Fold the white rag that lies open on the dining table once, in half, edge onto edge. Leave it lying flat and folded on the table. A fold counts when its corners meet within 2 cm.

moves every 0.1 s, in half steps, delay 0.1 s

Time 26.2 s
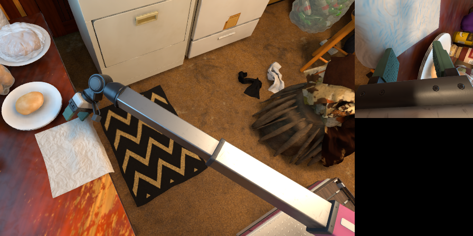C563 R416711348438562452451421462060e468680357

R553452505497508504500
R589462498495516507500
R610472487494520510500
R607482470492520511500
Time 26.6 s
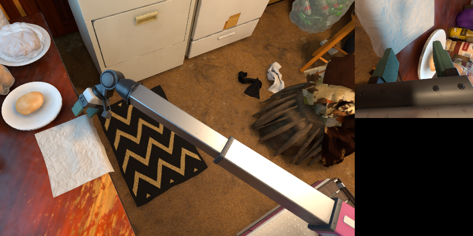C563 R429703349433559455451419468060e480674357

R592492444492516511500
R576500423494508510500
R564508409496502509500
R556514411496500509500
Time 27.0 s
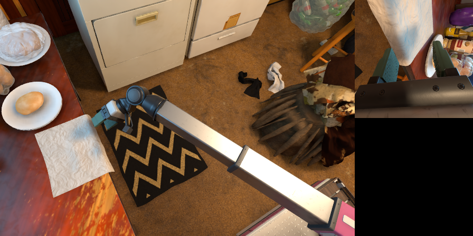C563 R448703335424551459455414476060e504677344

R542514428
R530510451497500504500
R516502475
hold
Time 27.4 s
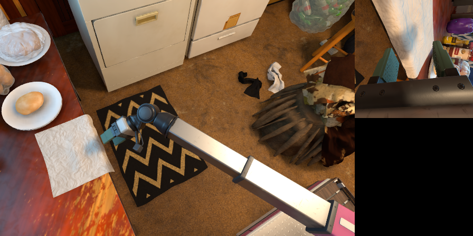C563 R456707322422547458459412478060e515682329

hold
hold
R505504502494488506506
R506516503485476513519
R507528508476466523500
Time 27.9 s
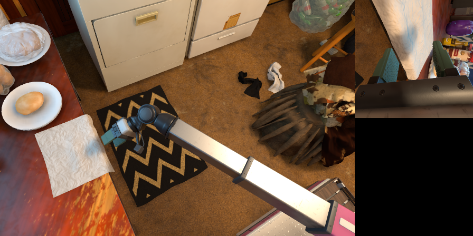C563 R456707322423545455461411478062e515684330

R508536507470458528509
R507536505469458531500
R502532503474466531500
R485520494481480527500
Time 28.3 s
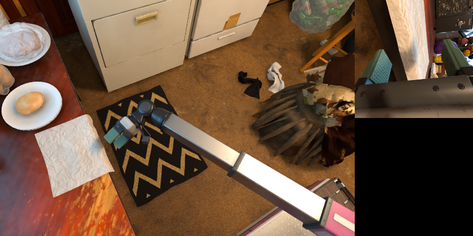C563 R457716323434519428483402490088e511703344

R470510483486492519500
R464502477492498511500
R468498479498500505500
R480496488
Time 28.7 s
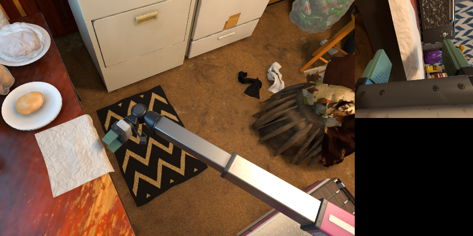C563 R452719320439501420499400500088e502714345

hold
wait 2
R502494499
R502494499500500500460
R502494499500500500460
